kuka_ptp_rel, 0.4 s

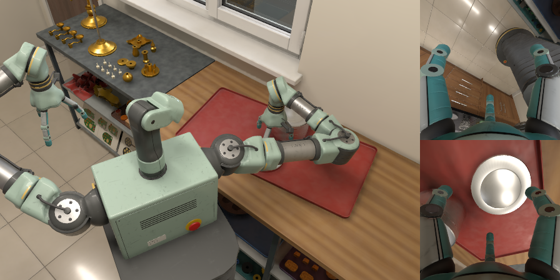R joints 114 110 -107 126 -136 122 90, 228 -523 895, 0 0 -100, 43 90 0, 136, tips 0 -79 147, 65 37 147, -64 37 147. L joints 117 41 -85 109 -110 131 -65, 412 185 1117, 0 0 -100, 0 -100 0, 142, tips 0 82 147, 71 -41 147, -71 -41 147. Torso joints 314. Base. Camera -542 122 1919, 61 -30 -73, -44 -90 0

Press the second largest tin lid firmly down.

R: PTP_REL {A1 0.66, A2 -1.82, A3 1.32, A4 -5.71, A5 -0.62, A6 2.03, A7 -5.25}
R: GRIP(121.6)
R: SET_thumb({thumb_x 0.0, thumb_y 4.9, thumb_z 0.4})
R: SET_index({index_x -4.7, index_y -2.1, index_z 0.1})
R: SET_middle({middle_x 4.5, middle_y -2.4, middle_z 0.0})
L: PTP_REL {A1 -0.04, A2 0.03, A3 0.01, A4 0.05, A5 -0.01, A6 -0.03, A7 0.04}
